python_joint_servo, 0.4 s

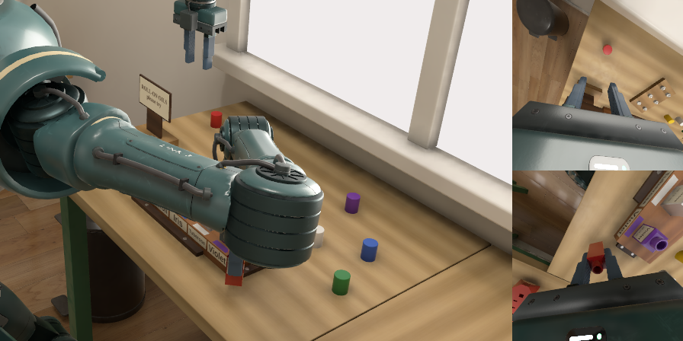R joints 106 77 -119 137 -98 78 -77, 298 -280 62, 0 0 -100, 68 74 0, 25. L joints 105 34 -106 71 -76 87 -131, 566 229 166, 0 0 -100, 23 -97 0, 40. Torso joints 366. Base. Camera -242 -943 699, 57 67 -49, 79 -61 7
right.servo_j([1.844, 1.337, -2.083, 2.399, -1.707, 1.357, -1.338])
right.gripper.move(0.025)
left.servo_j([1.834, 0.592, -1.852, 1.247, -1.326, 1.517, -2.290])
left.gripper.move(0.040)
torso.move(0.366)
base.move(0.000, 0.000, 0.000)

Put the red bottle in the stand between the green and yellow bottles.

right.servo_j([2.006, 1.136, -1.941, 2.401, -1.428, 1.455, -1.032])
right.gripper.move(0.000)
left.servo_j([1.833, 0.591, -1.852, 1.246, -1.326, 1.517, -2.290])
